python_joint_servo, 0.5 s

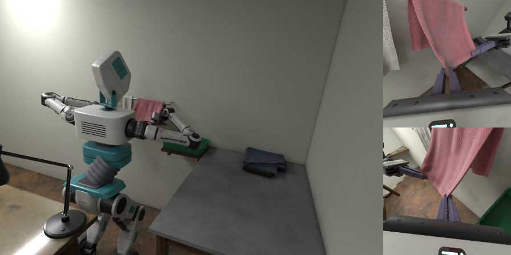R joints 59 65 -44 131 -84 58 27, 422 -94 178, 34 73 -59, 64 -64 -42, 3. L joints 142 74 -143 139 94 -19 -149, 421 108 177, 49 -73 -48, -62 -67 40, 12. Torso joints 240. Base. Camera -1054 -901 751, 90 29 -32, 33 -94 6
right.servo_j([1.025, 1.138, -0.764, 2.284, -1.474, 1.004, 0.468])
right.gripper.move(0.003)
left.servo_j([2.486, 1.300, -2.488, 2.421, 1.644, -0.323, -2.602])
left.gripper.move(0.012)
torso.move(0.240)
base.move(0.000, 0.000, 0.000)

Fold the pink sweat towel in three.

right.servo_j([1.252, 1.040, -0.723, 2.173, -1.212, 1.288, 0.674])
right.gripper.move(0.000)
left.servo_j([2.431, 1.312, -2.082, 2.346, 2.104, -0.720, -2.607])
left.gripper.move(0.006)
